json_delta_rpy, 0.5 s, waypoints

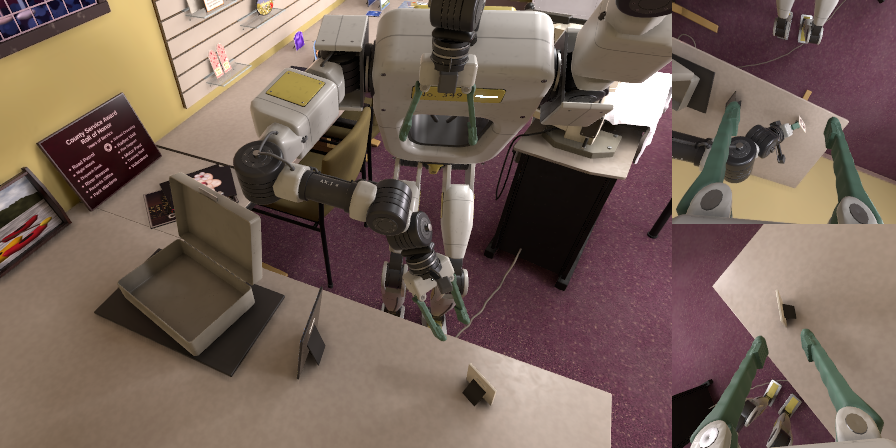R 570 22 192, 28 45 -85, 63 -75 -19, 50. L 352 -48 539, 0 0 -100, 0 100 0, 124. Camera 1147 -121 1035, -71 -13 -69, -15 99 -3

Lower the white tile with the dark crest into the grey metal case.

{"right": {"position": {"x": 40.3, "y": 62.9, "z": -60.1}, "rotation": {"roll": -6.2, "pitch": 2.4, "yaw": 2.3}}, "left": {"position": {"x": -0.3, "y": 0.0, "z": 0.0}, "rotation": {"roll": -0.1, "pitch": 0.0, "yaw": 0.0}}}
